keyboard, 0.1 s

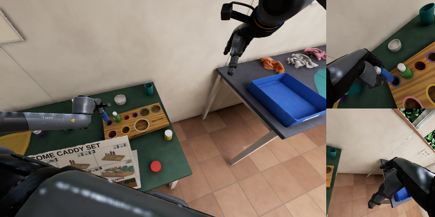R 220 234 382, 0 100 0, 28 0 96, 96, tips 17 -13 122, 29 106 123, 6 107 125, -18 107 121. L -350 602 440, -1 100 -1, 36 -1 -93, 25, tips 16 -25 123, 25 -66 125, 6 -67 124, -14 -43 56. Base. Head 16 52. Camera 732, 0 79 62, 100 0 0

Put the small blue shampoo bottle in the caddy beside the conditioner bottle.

L> d2 f6 s1 x15
